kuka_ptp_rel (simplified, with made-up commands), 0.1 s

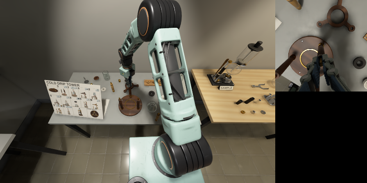R joints -13 46 10 95 -12 40 -21, 528 180 923, 0 -1 -100, 77 -64 1, 8. Torso joints 449. Base. Camera -8 132 1575, 58 -2 -82, -4 -100 0

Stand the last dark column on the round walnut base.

PTP_REL {A1 -0.12, A2 0.71, A3 -0.13, A4 -0.22, A5 -0.11, A6 -0.46, A7 0.09}
GRIP(0.0)
